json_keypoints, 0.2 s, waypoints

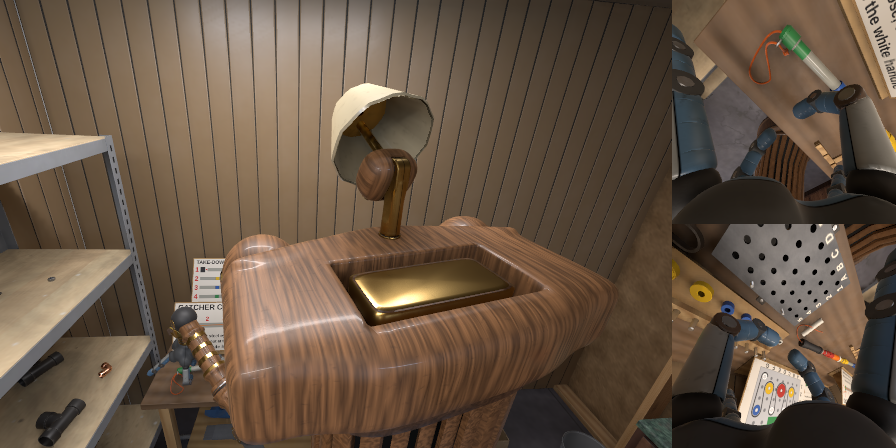R 499 -421 198, 6 31 -95, 18 93 31, 24, tips 0 -22 163, 144 0 159, 0 22 163, -146 0 158. L 560 470 99, 12 3 -99, 98 -14 12, 40, tips 0 30 163, 143 0 160, 0 -30 163, -146 0 158. Base. Camera -453 298 1127, 86 -33 -39, -33 -94 5
{"right": {"points": [491.7, -457.1, 312.0, 495.0, -441.0, 191.2, 502.7, -400.0, 204.8], "thumb": [0.0, -21.9, 162.9], "index": [144.1, 0.2, 159.4], "middle": [0.1, 21.6, 162.8], "ring": [-145.7, -0.1, 157.8]}, "left": {"points": [545.1, 466.3, 218.5, 589.3, 465.6, 103.0, 530.0, 474.0, 95.9], "thumb": [0.0, 29.9, 162.9], "index": [143.1, -0.1, 160.2], "middle": [0.0, -29.9, 162.8], "ring": [-145.6, 0.0, 157.9]}, "base": [0.0, 0.0, 0.000]}

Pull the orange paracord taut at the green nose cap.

{"right": {"points": [492.8, -456.8, 312.2, 495.8, -441.3, 191.2, 503.2, -400.2, 204.6], "thumb": [0.0, -22.0, 162.9], "index": [146.4, 0.2, 157.8], "middle": [0.1, 21.7, 162.7], "ring": [-145.9, -0.1, 157.6]}, "left": {"points": [536.6, 430.8, 253.5, 591.8, 422.6, 143.1, 537.5, 443.2, 130.5], "thumb": [0.0, 30.0, 162.5], "index": [146.9, -0.1, 156.5], "middle": [0.0, -30.1, 162.7], "ring": [-145.9, 0.0, 157.6]}, "base": [-0.1, -0.1, 0.000]}
